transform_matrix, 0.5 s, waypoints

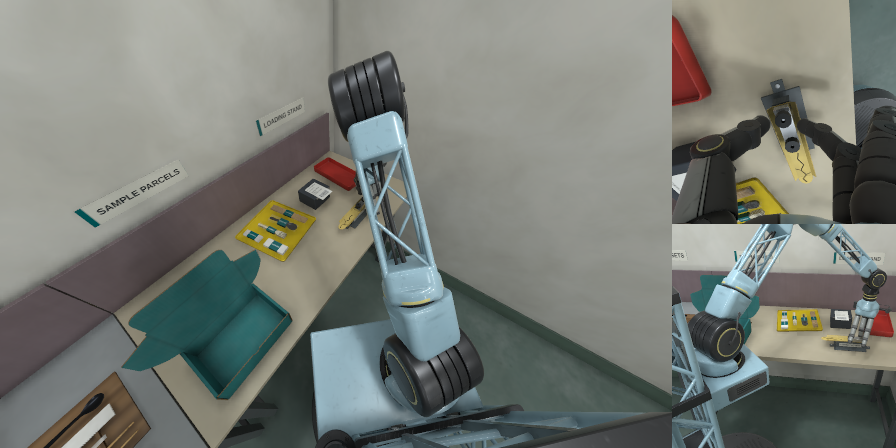R 760 -62 95, 0 1 -100, -91 -42 -1, 36, tips 0 -31 176, 30 119 162, 0 28 178, -30 122 160. Camera 16 192 819, 63 -10 -77, -15 -99 0
matrix: 0.422 -0.907 0.001 0.760 -0.906 -0.422 0.012 -0.062 -0.011 -0.006 -1.000 0.095; gripper: 0.036; thumb: 0.000 -0.031 0.176; index: 0.030 0.119 0.162; middle: 0.000 0.028 0.178; ring: -0.030 0.122 0.160

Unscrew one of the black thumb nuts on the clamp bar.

matrix: 0.421 -0.907 0.004 0.760 -0.907 -0.421 0.008 -0.063 -0.006 -0.007 -1.000 0.084; index: 0.030 0.125 0.157; middle: 0.000 0.029 0.178; ring: -0.030 0.126 0.155
